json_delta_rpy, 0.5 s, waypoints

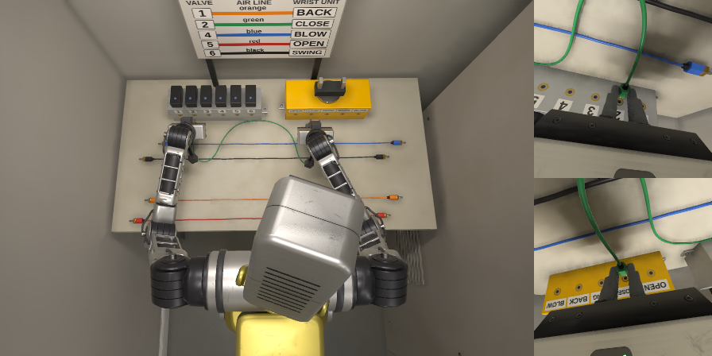R 545 -130 878, 63 0 -78, 0 100 1, 17. L 549 277 879, 52 0 -85, 0 100 -1, 17. Base. Camera 76 23 2001, 25 0 -97, 0 -100 0

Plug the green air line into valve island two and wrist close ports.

{"right": {"position": {"x": 25.4, "y": -3.5, "z": -0.2}, "rotation": {"roll": -0.1, "pitch": -0.1, "yaw": 0.0}, "grip": 0.00}, "left": {"position": {"x": 19.4, "y": 0.9, "z": -0.7}, "rotation": {"roll": 0.0, "pitch": 0.0, "yaw": 0.5}, "grip": 0.00}, "base": {"forward": -0.1, "left": 0.0, "turn_left": 0.0}}
